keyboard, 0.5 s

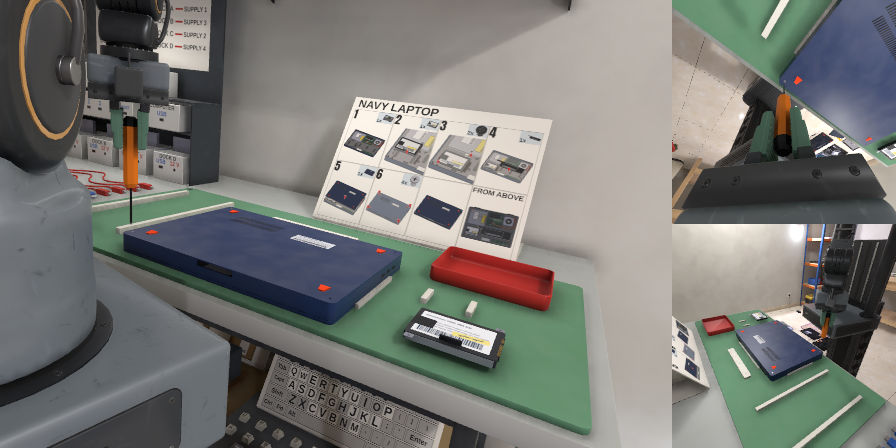R -274 86 624, 0 100 0, 93 0 37, 18. Base. Camera 257, 3 27 96, 99 -12 0

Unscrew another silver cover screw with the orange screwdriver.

> d1 f7 w2 x9
